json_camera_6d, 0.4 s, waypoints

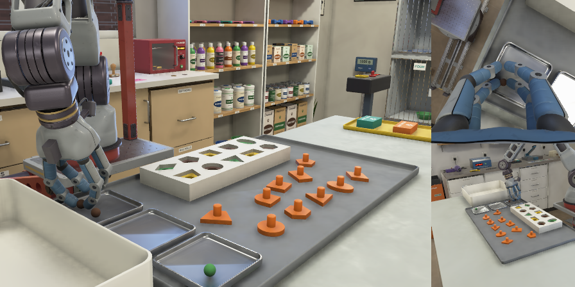R -225 84 734, 7 82 57, 97 7 -21, 2, tips 18 -9 147, 18 10 146, -18 13 148, -18 -13 148. Base. Camera 318, 1 -96 -27
{"arm": {"position": [-0.225, 0.084, 0.734], "rotation": [0.212, -0.575, 0.790, 0.975, 0.066, -0.213], "gripper": 0.002, "thumb": [0.018, -0.009, 0.147], "index": [0.018, 0.010, 0.146], "middle": [-0.018, 0.013, 0.148], "ring": [-0.018, -0.013, 0.148]}, "base": [0.000, 0.000, 0.000]}

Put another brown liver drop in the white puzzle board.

{"arm": {"position": [-0.193, 0.039, 0.758], "rotation": [0.212, -0.575, 0.790, 0.975, 0.067, -0.213], "gripper": 0.003, "thumb": [0.018, -0.009, 0.147], "index": [0.018, 0.009, 0.147], "middle": [-0.018, 0.005, 0.145], "ring": [-0.018, -0.005, 0.145]}, "base": [0.000, 0.000, 0.000]}
